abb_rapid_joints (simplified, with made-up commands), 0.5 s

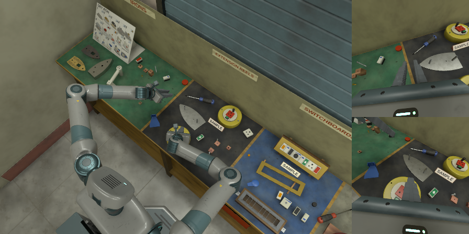R joints 76 1 -103 99 -152 66 81, 607 219 99, 59 41 -70, 57 -82 0, 0. L joints 81 68 -102 103 -134 36 52, 718 442 132, 70 -9 -71, -12 -99 0, 24. Torso joints 771. Camera 105 -362 1657, 30 38 -88, 71 -70 -6
T_ROB_R: MoveAbsJ [75.9,1.2,-103.3,99.1,-152.5,65.7,81.3], v10, fine, tool0;
T_ROB_R: g_MoveTo 0.0;
T_ROB_L: MoveAbsJ [81.5,67.9,-102.2,102.5,-134.3,35.6,52.5], v10, fine, tool0;
T_ROB_L: g_MoveTo 23.8;
Set_torso [771.2];

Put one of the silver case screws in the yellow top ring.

T_ROB_R: MoveAbsJ [89.4,8.6,-110.4,95.9,-113.3,43.3,38.5], v150, fine, tool0;
T_ROB_R: g_MoveTo 24.0;
T_ROB_L: MoveAbsJ [81.1,67.8,-102.2,102.3,-134.7,35.2,52.8], v10, fine, tool0;
Set_torso [774.3];
